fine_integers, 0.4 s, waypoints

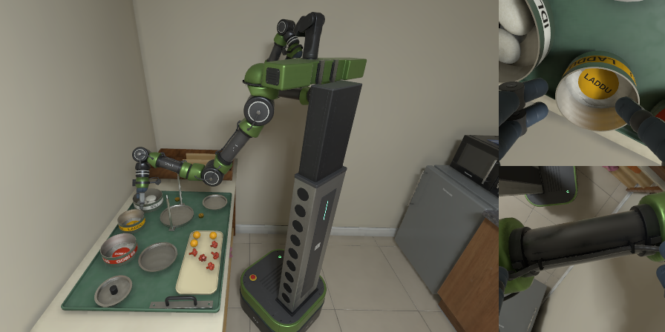R 275 -196 1514, 0 0 -100, 100 0 0, 126, tips 0 -75 146, 12 74 147, -12 74 147. L 459 642 957, 20 15 -97, -94 32 -15, 58, tips 0 38 145, 12 -37 146, -12 -37 146. Base. Camera -605 895 1697, 65 -59 -48, -66 -75 3
27543,-19560,151360,-22206,-22203,53,12610,0,-7484,14560,1152,7361,14675,-1151,7362,14675,45902,64179,95686,-17032,23324,39,5802,0,3806,14538,1151,-3715,14633,-1152,-3696,14627,0,0,0

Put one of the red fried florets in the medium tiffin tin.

27563,-19586,151354,-22206,-22204,28,12610,0,-7483,14560,1152,7360,14675,-1152,7360,14675,29296,65607,98094,-15504,25665,61,5835,0,3833,14541,1151,-3707,14640,-1151,-3731,14630,2,-9,-3
